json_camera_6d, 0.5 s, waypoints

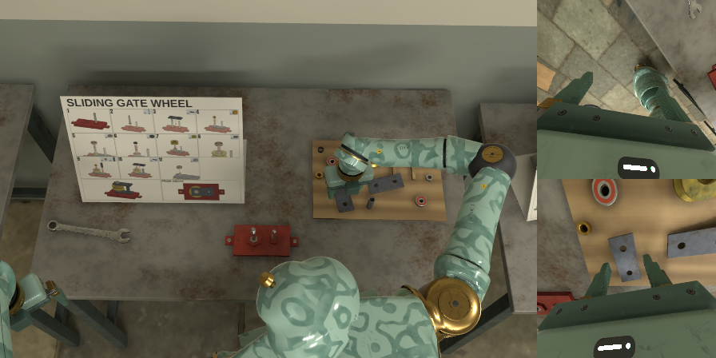R 192 33 1489, -1 44 90, 98 -17 9, 56. L -438 255 1081, 0 44 90, 84 -48 24, 110. Base. Camera 2222, 0 -44 -90
{"right": {"position": [0.192, 0.033, 1.489], "rotation": [-0.194, -0.882, 0.431, 0.981, -0.172, 0.090], "gripper": 0.056}, "left": {"position": [-0.438, 0.255, 1.081], "rotation": [-0.536, -0.756, 0.377, 0.845, -0.481, 0.236], "gripper": 0.110}, "base": [0.000, 0.000, 0.000]}

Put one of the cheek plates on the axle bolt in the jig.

{"right": {"position": [0.192, 0.038, 1.499], "rotation": [-0.194, -0.882, 0.430, 0.981, -0.172, 0.090], "gripper": 0.056}, "left": {"position": [-0.438, 0.255, 1.081], "rotation": [-0.536, -0.756, 0.376, 0.845, -0.481, 0.236], "gripper": 0.110}, "base": [0.000, 0.000, 0.000]}
